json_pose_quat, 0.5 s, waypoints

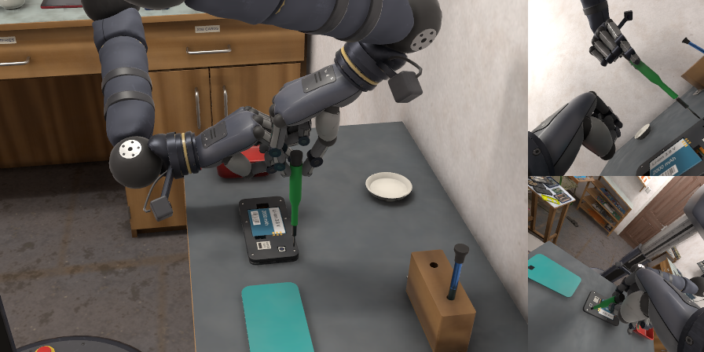R 500 -150 1022, -6 7 -100, -99 -12 5, 1, tips 13 38 124, 15 62 125, 7 45 62, -10 43 56, -21 40 52. L 490 -36 961, 83 26 -49, -51 2 -86, 0, tips 21 -44 81, 17 -48 124, 6 -44 74, -10 -40 66, -23 -38 60. Base. Camera 509 -868 1489, -6 83 -56, 100 7 -1
{"right": {"position": [0.500, -0.150, 1.022], "rotation": [0.007, -0.747, 0.663, 0.048], "gripper": 0.001, "thumb": [0.013, 0.038, 0.124], "index": [0.015, 0.062, 0.125], "middle": [0.007, 0.045, 0.062], "ring": [-0.010, 0.043, 0.056], "little": [-0.021, 0.040, 0.052]}, "left": {"position": [0.490, -0.036, 0.961], "rotation": [0.429, -0.649, 0.570, -0.264], "gripper": 0.000, "thumb": [0.021, -0.044, 0.081], "index": [0.017, -0.048, 0.124], "middle": [0.006, -0.044, 0.074], "ring": [-0.010, -0.040, 0.066], "little": [-0.023, -0.038, 0.060]}, "base": [0.000, 0.000, 0.000]}

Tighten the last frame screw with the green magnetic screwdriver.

{"right": {"position": [0.500, -0.151, 1.021], "rotation": [0.000, -0.809, 0.586, 0.045], "gripper": 0.000, "thumb": [0.017, 0.056, 0.117], "index": [0.018, 0.043, 0.118], "middle": [0.007, 0.044, 0.063], "ring": [-0.010, 0.042, 0.057], "little": [-0.020, 0.040, 0.053]}, "left": {"index": [0.017, -0.048, 0.125], "middle": [0.006, -0.044, 0.075]}}
